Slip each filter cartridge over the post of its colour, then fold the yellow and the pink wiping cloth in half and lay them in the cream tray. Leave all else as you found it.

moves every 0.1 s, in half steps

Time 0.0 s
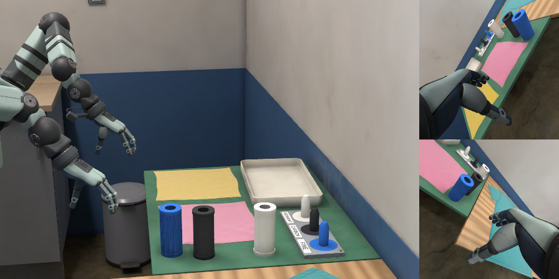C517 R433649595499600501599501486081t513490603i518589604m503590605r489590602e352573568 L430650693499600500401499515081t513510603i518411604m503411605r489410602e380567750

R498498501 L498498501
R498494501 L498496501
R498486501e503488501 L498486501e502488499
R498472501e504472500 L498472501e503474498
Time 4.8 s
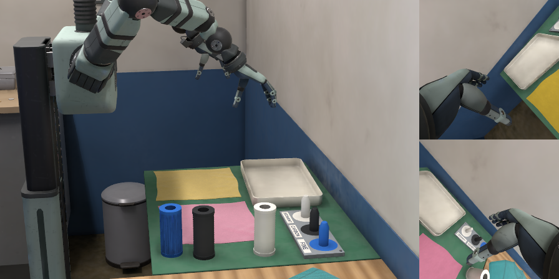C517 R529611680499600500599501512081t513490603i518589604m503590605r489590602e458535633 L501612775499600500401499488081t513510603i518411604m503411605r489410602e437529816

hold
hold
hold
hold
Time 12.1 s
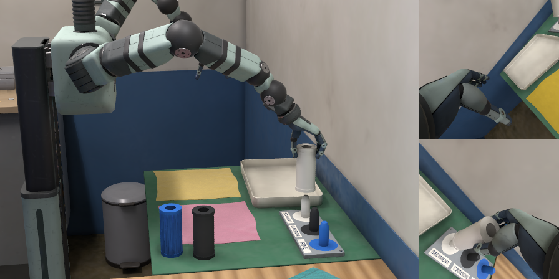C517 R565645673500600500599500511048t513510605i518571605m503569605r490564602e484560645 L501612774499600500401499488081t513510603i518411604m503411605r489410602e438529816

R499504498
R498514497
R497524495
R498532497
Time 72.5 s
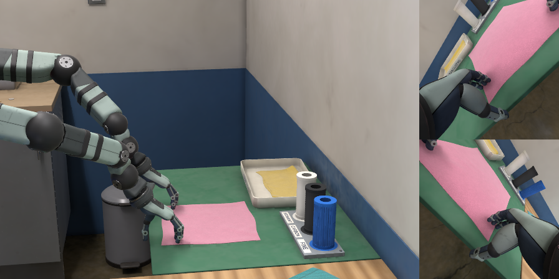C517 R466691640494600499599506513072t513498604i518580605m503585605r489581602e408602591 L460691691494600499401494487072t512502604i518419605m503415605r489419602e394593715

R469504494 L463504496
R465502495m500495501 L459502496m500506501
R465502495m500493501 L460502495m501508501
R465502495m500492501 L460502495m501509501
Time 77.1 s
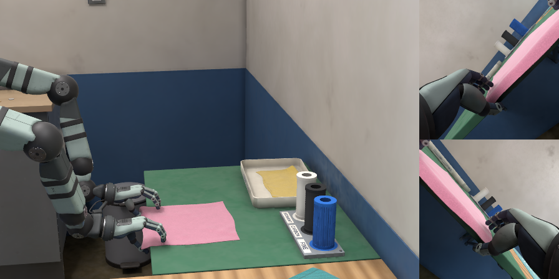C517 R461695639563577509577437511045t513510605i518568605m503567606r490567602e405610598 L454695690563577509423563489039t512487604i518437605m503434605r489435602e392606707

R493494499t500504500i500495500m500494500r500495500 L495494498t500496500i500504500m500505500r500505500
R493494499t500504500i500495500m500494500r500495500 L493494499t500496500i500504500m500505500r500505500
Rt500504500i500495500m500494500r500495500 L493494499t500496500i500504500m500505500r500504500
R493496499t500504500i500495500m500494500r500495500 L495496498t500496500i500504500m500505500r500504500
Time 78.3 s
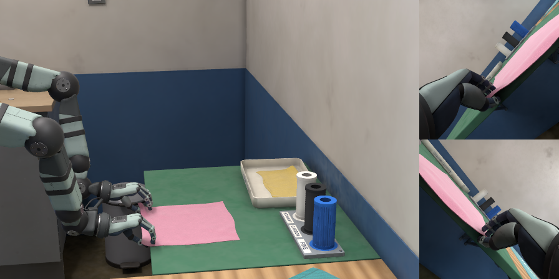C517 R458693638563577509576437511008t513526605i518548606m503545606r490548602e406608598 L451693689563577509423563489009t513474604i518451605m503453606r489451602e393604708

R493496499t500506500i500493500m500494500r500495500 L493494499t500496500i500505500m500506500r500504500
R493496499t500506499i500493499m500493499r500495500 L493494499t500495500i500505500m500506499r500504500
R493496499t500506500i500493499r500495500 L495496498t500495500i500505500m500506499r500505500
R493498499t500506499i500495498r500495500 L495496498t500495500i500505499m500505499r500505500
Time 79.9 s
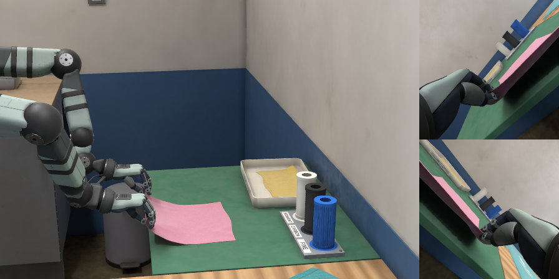C517 R460679639552585507584447512000t512533605i520539604m503540607r490538602e409596586 L453679690553585508416553488000t512467605i517458605m502461606r489462602e393589717

hold
R500498500
hold
R497492499 L498494501
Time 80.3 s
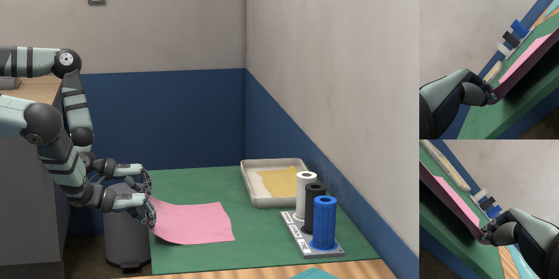C517 R460679639552585507584448512000t512533605i520539604m503540607r490538602e409596585 L453679690553585508416553488000t512467605i517458605m502461606r489462602e393589718

R495470498499500503500 L496470500499500503500
R492444498498500505500 L493444499498500505500
R489424497499500507500 L488424500499500507500e479458556
R488412500499500507500 L487412498499500510500
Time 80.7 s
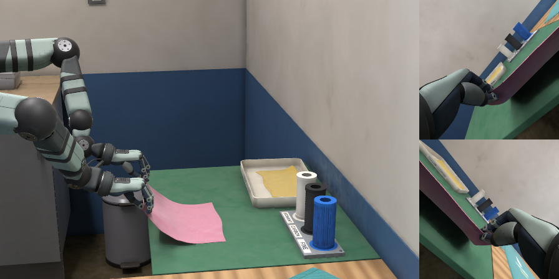C517 R458666639548587507586451512000t512533605i520539604m503540607r490538602e408591577 L451666689549587507414549488000t512467605i517458605m502461606r489462602e391582725

R487408501499500510500 L488406500499500510500
R488406500499500510500e476530438 L490406499499502510500
R490410499499500510500 L492408498498502508500
R492410498498500508500 L490410499499500507500
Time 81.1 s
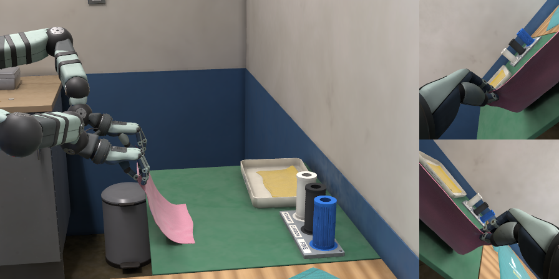C517 R456647639542591506590458513000t512533605i520539604m503540607r490538602e403596564 L449646689543590505411543488000t512467605i517458605m502461606r489462602e384576738

R492410498498500508500 L488414500500500509500
R491408500498500508500e519482538 L488414500499500510500
R489412501498500508500e523418537 L490414499499500510500
R489412501498502508500e517372530 L490416499500498509500
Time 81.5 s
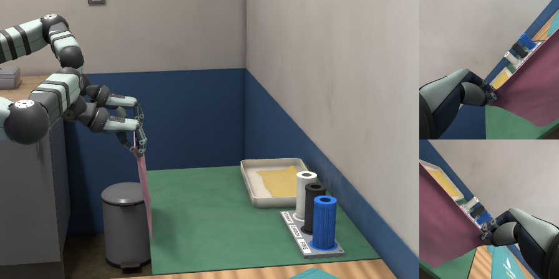C517 R455628639536593506592463513000t512533605i520539604m503540607r490538602e406590570 L448628689536593504408537488000t512467605i517458606m502461606r489462602e381567739

R489426497498502508500e504380519 L490430499499500507500
R491444496498502505500e495416512 L490444499500500504500
R495468498e495458503 L495466498
R497486499 L499488498501500502500
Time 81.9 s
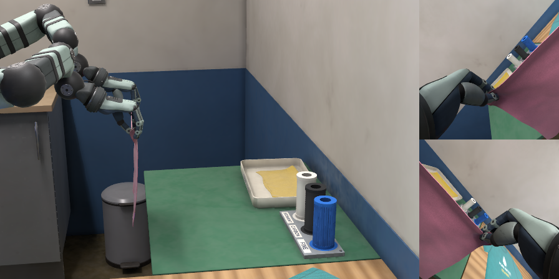C517 R453618638534594505593466512000t512533605i520539604m503540607r490538602e406571572 L446618689534594504407534487000t512467605i517458606m502461606r489462602e379559738

R499498498498500501500 L499498498
hold
hold
hold
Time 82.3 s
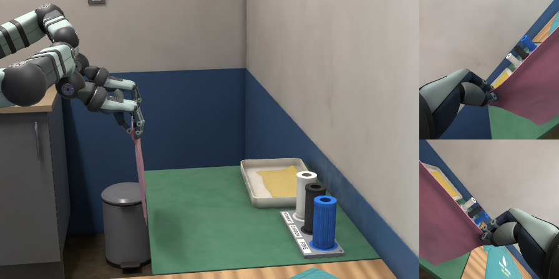C517 R453618638533594504593467513000t512533605i520539604m503540607r490538602e406571572 L446618689533594505407533488000t512467605i517458606m502461606r489462602e379559738

B502501500
B506504500
B512508500
B519512500
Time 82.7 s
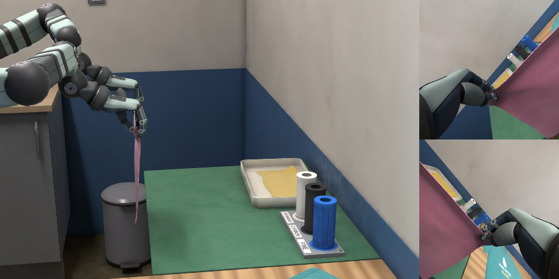C517 R456618640533594504593466513000t512533605i520539604m503540607r490538602e408571574 L449618691533594505407534488000t512467605i517458606m502461606r489462602e382559740

B526515500
B531519500
B536523500
B541526500
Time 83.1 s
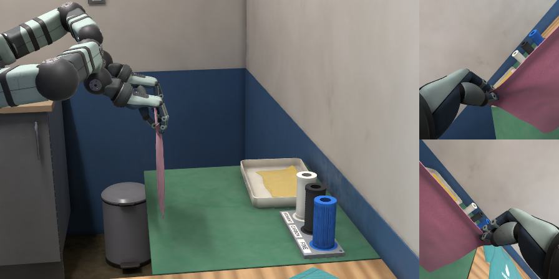C517 R470619651533594504593467513000t512533605i520539604m503540607r490538602e420571584 L463618702533594505407533488000t512467605i517458606m502461606r489462602e393559750

B546528501
B549530501
B551531500
B552532500
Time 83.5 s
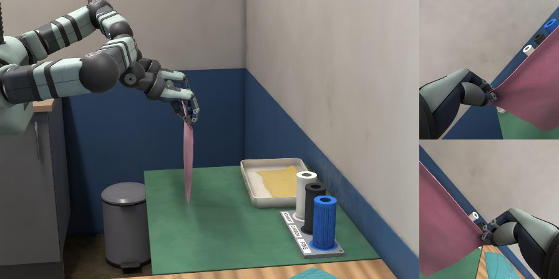C517 R490619667533594504593467513000t512533605i520539604m503540607r490538602e439571599 L483618718533594505407533487000t512467605i517458606m502461606r489462602e412559765

B553533500
B553533500
L496498500 B551532500
B549530501
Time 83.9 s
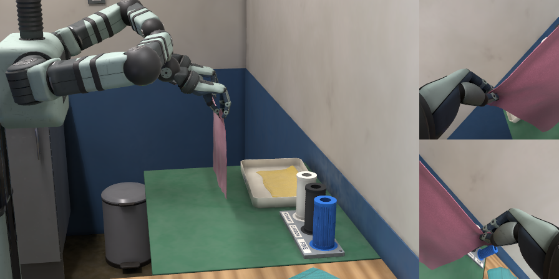C517 R510619685533594504593467513000t512533605i520539604m503540607r490538602e460571617 L503618736533594504407533487000t512467605i517458606m502461606r489462602e433559782

B547529501
B545527500
B540525500
B535522500
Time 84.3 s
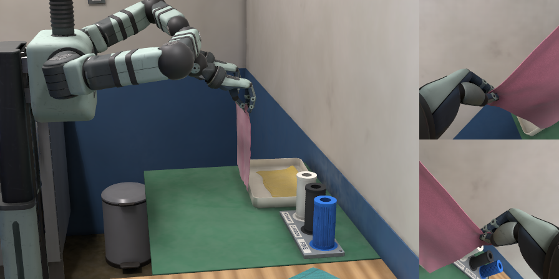C517 R528619699533594504593467513000t512533605i520539604m503540607r490538602e478571631 L521619750533594505407533487000t512467605i517458606m502461606r489462602e451559797

R494496497 B530519500
B524514500
B518511500
B512507500
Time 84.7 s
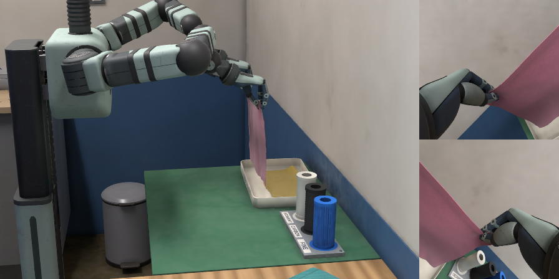C517 R536618706533594504593467513000t512533605i520539604m503540607r490538602e488571639 L529618757533594505407533487000t512467605i517458606m502461606r489462602e461559805

hold
hold
hold
hold
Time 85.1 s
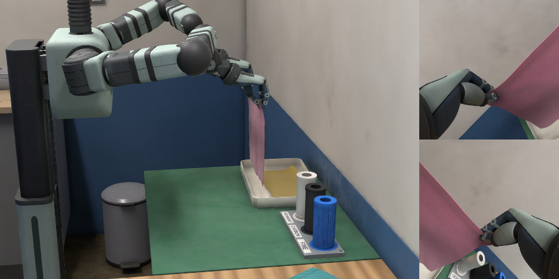C517 R536618706533594504593466513000t512533605i520539604m503540607r490538602e489571640 L529618757533594505407534487000t512467605i517458606m502461606r489462602e462559806

hold
hold
hold
hold
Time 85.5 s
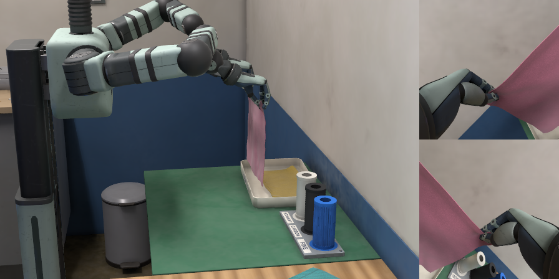C517 R537619706533594504593467513000t512533605i520539604m503540607r490538602e489571640 L530619757533594505407533487000t512467605i517458606m502461606r489462602e462559806

hold
hold
hold
hold
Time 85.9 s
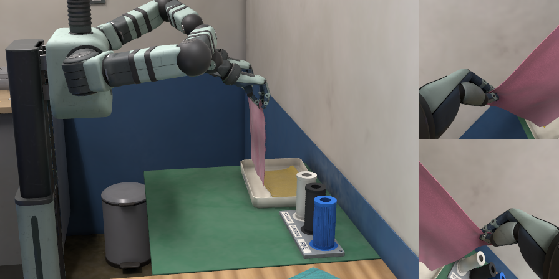C517 R537618706533594504593467513000t512533605i520539604m503540607r490538602e489571640 L530618757533594505407534487000t512467605i517458606m502461606r489462602e462559806

hold
hold
hold
R504522507e501502502 L506522506
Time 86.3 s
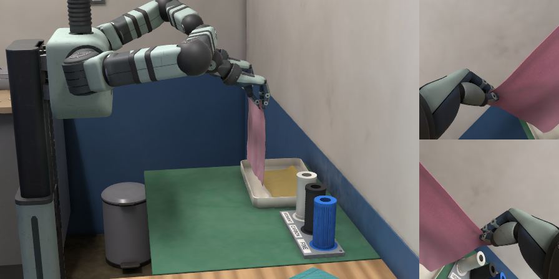C517 R537619706533594504593467513000t512533605i520539604m503540607r490538602e489571640 L530619757533594505407534487000t512467605i517458606m502461606r489462602e462559806

R514544513e502500508 L514544513
R525550516502500499500e504504511 L525552516
R534546515e505516509 L532548516501498497500
R544542512 L542542513
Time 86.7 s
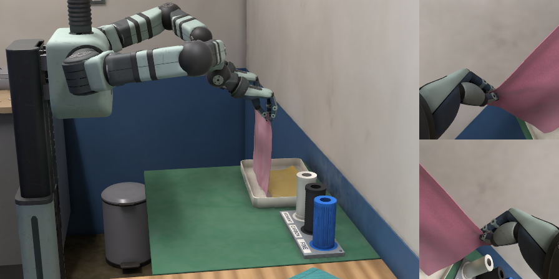C517 R544630710533594504593466513000t512533605i520539604m503540607r490538602e490572643 L536630760534594505407534487000t512467605i517458606m502461606r489462602e464566808

R548538507 L549538509
R551536505 L554536506
R554536506 L554536506
R557540507 L555538508
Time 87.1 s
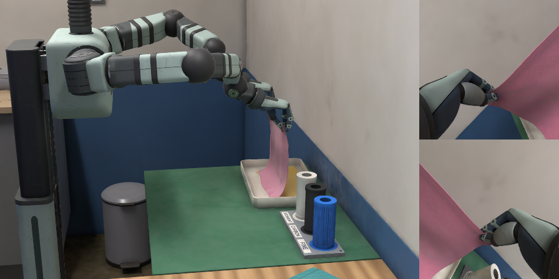C517 R556638712533594505593466513000t512533605i520539604m503540607r490538602e491577645 L549638762534594506407534487000t512467605i517458606m502461606r489462602e467572805

R557542507 L558542509
R555546508 L555546508
R554550506 L552550507
R550554506 L550552506
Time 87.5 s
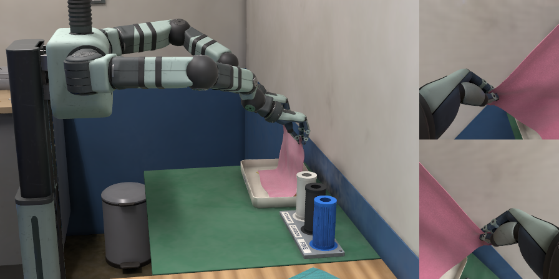C517 R568649713533594505593466513000t512533605i520539604m503540607r490538602e493583652 L561649764534594505407534487000t512467605i517458606m502461606r489462602e471579799

R545558507 L547556506e521552460
R541562504 L542562506e519558460
R532564505 L532564505498500501500e513558458
R504560500499500503500 L504558500497500504500
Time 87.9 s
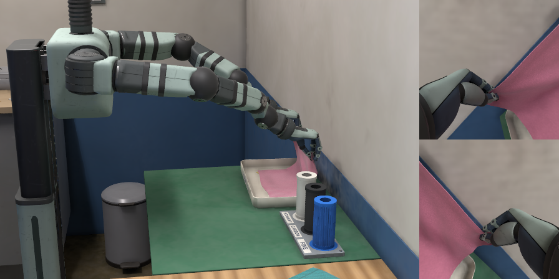C517 R577663715533594505593467513000t512533605i520539604m503540607r490538602e493592662 L570663765533594505407533487000t512467605i517458606m502461606r489462602e475590791

R472550495499500507500 L475550496499500507500
R448540493499500510500e497520483 L449540492499500510500
R437534490500500512500e498518471 L435534491498500513500
R441536489500500512500e498512480 L440534490497500511500
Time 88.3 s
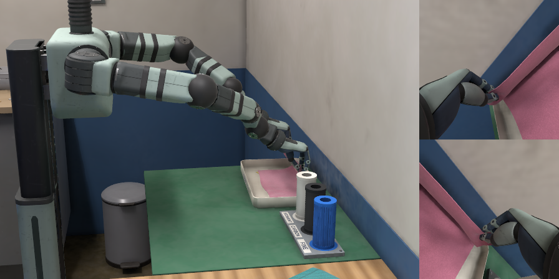C517 R566672713526597504596474513000t512533605i520539604m503540607r490538602e492596658 L559672763526597504404526486000t512467605i517458606m502461606r489462602e474593793

R448540493499500510500e497514486 L448538493499500510500
R455540493499500510500 L456540495499500510500
R462536494499500510500 L463536496499500510500
R476522495 L477522497
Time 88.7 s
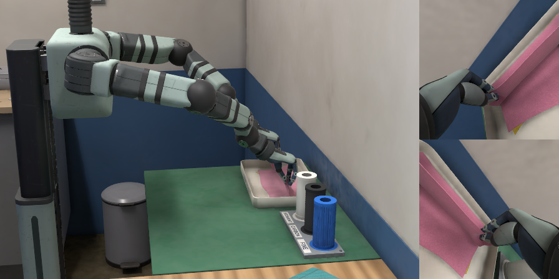C517 R557680712519598503597481514000t512533605i520539604m503540607r490538602e492599656 L550680762519598503403519486000t512467605i517458606m502461606r489462602e472595795

L490506499
hold
hold
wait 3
R500496500
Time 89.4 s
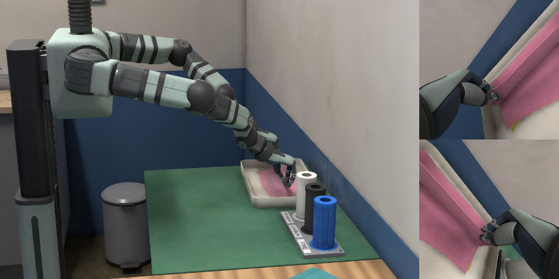C517 R557681712519598503597481514000t512533605i520539604m503540607r490538602e492600655 L550681762519598503403519486000t512467605i517458606m502461606r489462602e472596795

hold
hold
hold
R485510497499500503500 L490510499
R475520496 L480520497501500502500
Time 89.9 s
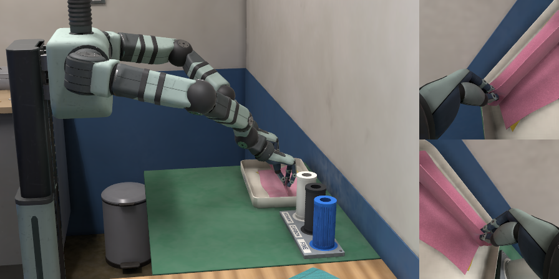C517 R556681712518598503597482514000t512533605i520539604m503540607r490538602e492600656 L549682762519598503403519486000t512467605i517458606m502461606r489462602e472596795

R472524495 L477524497499500503500
R475522496 L480520497499500503500
R484514495 L486512499
R492504498501500502500
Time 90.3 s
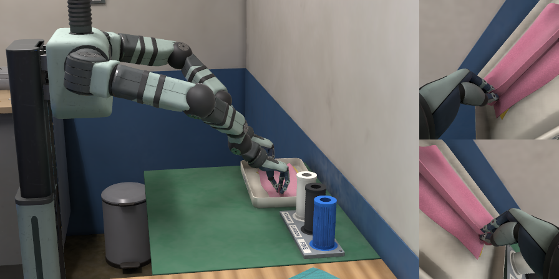C517 R552686711518598503597482514000t512533605i520539604m503540607r490538602e491602655 L545686762517598503403517486000t512467605i517458606m502461606r489462602e472598796

hold
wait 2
Rt503518493i497492496r500501500 Lt502480492
Rt502507497i498500500m500503499r499508501 Lt501492497i500502499m501496500r499491502
R497496499t501488500i498518502m500519500r498524502 Lt501512500i501484501m500482501r499479502
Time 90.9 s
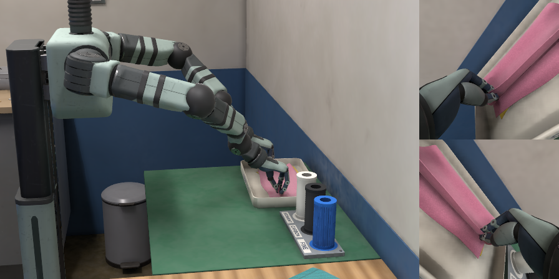C517 R551686711517598503598483513000t512533605i520539604m503541607r489540602e491602654 L545686762517598503403517486000t512467605i517457606m503460606r489460602e472598796

Rt501476500i498530502m500530501r500529501 Lt501524500i500476501m500472500r499473501
Rt501473500i500529500m500523500r501523499 Lt501527500i500475499m501477500r500476499
Rt500483499i499519498m500513498 Lt500517499m501487498r501487498
Ri499507499m500505498r501506498 Lm501493499r501493498
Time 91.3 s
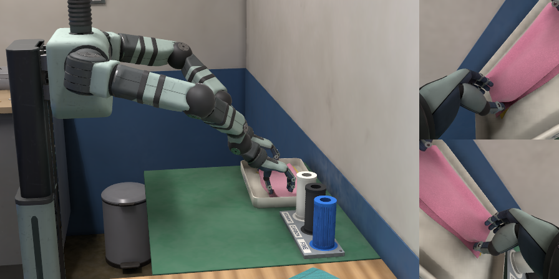C517 R551686711517598503598483513047t513509605i519569606m503568606r489568603e491602654 L545686762517598503403517486045t513490605i517432606m503434606r488432603e472598796

Rt500499500r500503499 Lr501497499
Lm500497500
hold
hold
R495496498 L495496498
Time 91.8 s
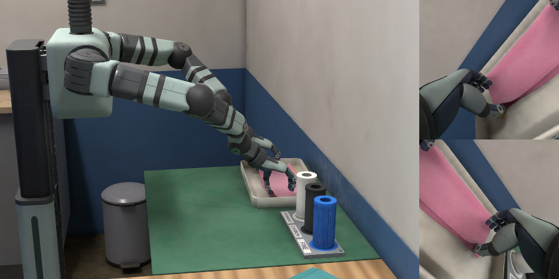C517 R551686711517598503598483513050t513508605i518571606m503570605r489571602e491602654 L545686762517598503403517486050t513492604i517430605m504430605r489429602e472598796

R492492498498500501500 L492492498499500503500
R492482498497500504500 L490482499
R490474499498500505500 L490474499500500504500
R490466499499500507500 L490466499499500507500
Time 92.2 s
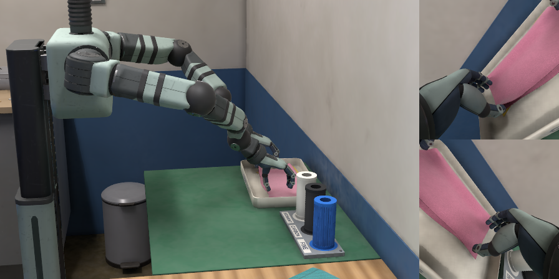C517 R550683711515599502598485514050t513508605i518571606m503570605r489571602e491599653 L544683762515599502402515486050t513492604i517430605m504430605r489429602e472595797

R490458499499500507500 L489456497498500508500
R482448496499500510500 L482448496499500510500
R472438495499500510500e501472481 L472440495499500510500e496468518
R455432493498500508500 L455432493498500508500e490462526
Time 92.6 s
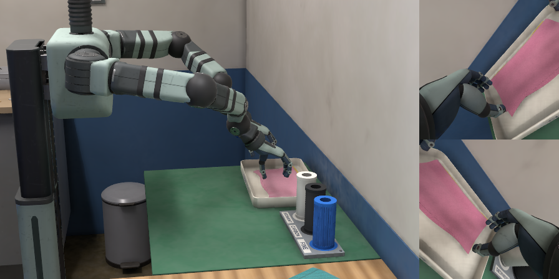C517 R546672710508600501599492514050t513508605i518571606m503570605r489571602e492593650 L540672761508600501401508486050t513492604i517430605m504429605r489429602e471588800

R440430490499500507500 L441430492499500507500e487460526
R433430492499500507500 L432430490500500509500
R432432490498500508500 L432432490500500509500
R442440491498500508500 L442440491499500507500
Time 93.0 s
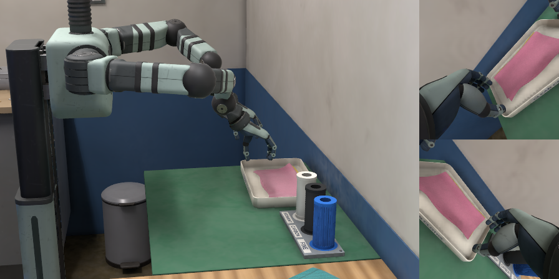C517 R533657708503600501599497514050t513508605i518571606m503570605r489571602e492585645 L527657759503600500401503486050t513492604i517430605m504429605r489429602e467579806

R455452493e498450501 L455452493498500505500
R475476496 L475476496
R491492500499500503500 L490492499
L499498498501500502500
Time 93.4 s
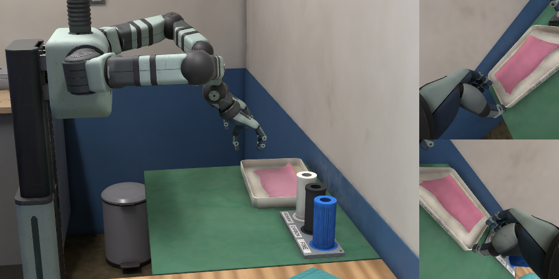C517 R527651707500600500599500514050t513508605i518571606m503570605r489571602e491578644 L521651758501600500401501486050t513492604i517430605m504429605r489429602e466574807

hold
hold
hold
hold
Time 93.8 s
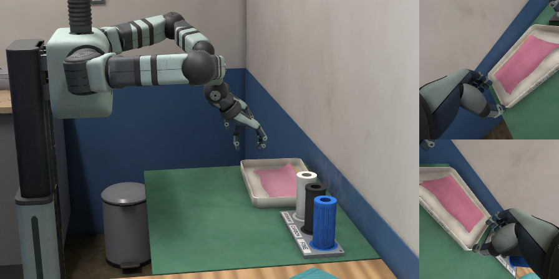C517 R527651708500600500599500514050t513508605i518571606m503570605r489571602e491578645 L521651758500600500401500486050t513492604i517430605m504429605r489429602e466574807

R496498500 L495500498
hold
hold
hold
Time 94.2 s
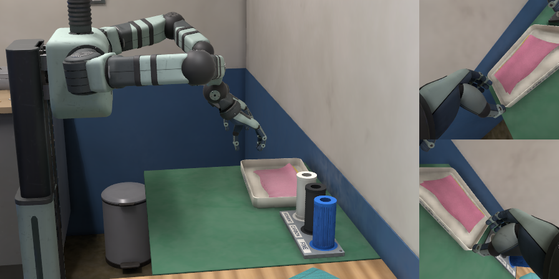C517 R527651708500600500599500514050t513508605i518571606m503570605r489571602e491578645 L521651758500600500401500486050t513492604i517430605m504429605r489429602e466574807

hold
hold
hold
hold
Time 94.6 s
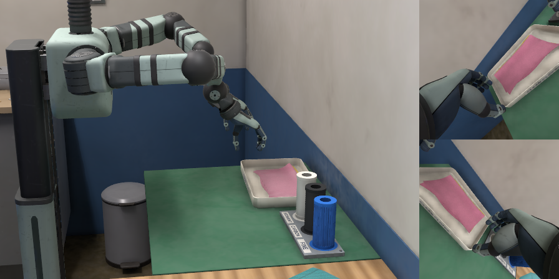C517 R527651708500600500599500514050t513508605i518571606m503570605r489571602e491578645 L521651758500600500401500486050t513492604i517430605m504429605r489429602e466574807

hold
hold
hold
hold
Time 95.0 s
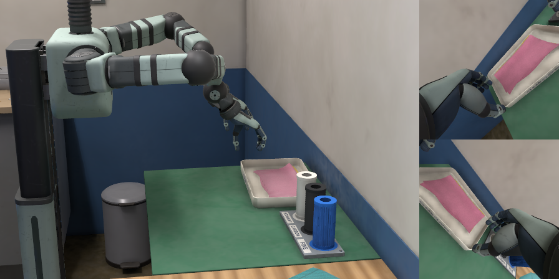C517 R527651708500600500599500514050t513508605i518571606m503570605r489571602e491578645 L521651758500600500401500486050t513492604i517430605m504429605r489429602e466574807

done
